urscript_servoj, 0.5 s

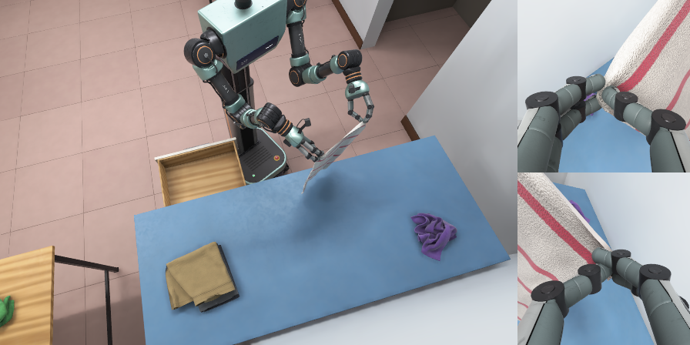R joints 27 -9 117 13 -86 35, 637 -129 1350, 81 34 -47, 57 -62 54, 0, tips 0 1 143, 12 -3 145, -12 15 145. L joints 27 -12 117 10 -86 31, 637 111 1350, 81 -35 -47, -58 -58 -57, 0, tips 0 7 145, 12 -7 147, -12 -7 147. Torso joints 939. Base. Camera 901 -584 2301, -33 23 -91, 63 78 -4
servoj([0.4795, -0.1540, 2.0422, 0.2189, -1.5020, 0.6147]) # right
rq_move(255) # right
set_thumb([0.000, 0.001, 0.143]) # right
set_index([0.012, -0.003, 0.145]) # right
set_middle([-0.012, 0.015, 0.145]) # right
servoj([0.4771, -0.2093, 2.0351, 0.1787, -1.5005, 0.5438]) # left
rq_move(255) # left
set_thumb([0.000, 0.007, 0.145]) # left
set_index([0.012, -0.007, 0.147]) # left
set_middle([-0.012, -0.007, 0.147]) # left
set_torso([0.939])
set_base([0.000, 0.000, 0.0000])

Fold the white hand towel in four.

servoj([0.4718, -0.1556, 2.0653, 0.2179, -1.5133, 0.6156]) # right
set_thumb([0.000, 0.023, 0.128]) # right
set_index([0.012, -0.022, 0.134]) # right
set_middle([-0.012, -0.001, 0.137]) # right
servoj([0.4692, -0.2159, 2.0580, 0.1738, -1.5135, 0.5413]) # left
rq_move(254) # left
set_thumb([0.000, -0.019, 0.128]) # left
set_index([0.012, 0.016, 0.134]) # left
set_middle([-0.012, 0.017, 0.134]) # left
set_base([0.003, 0.001, -0.0006])
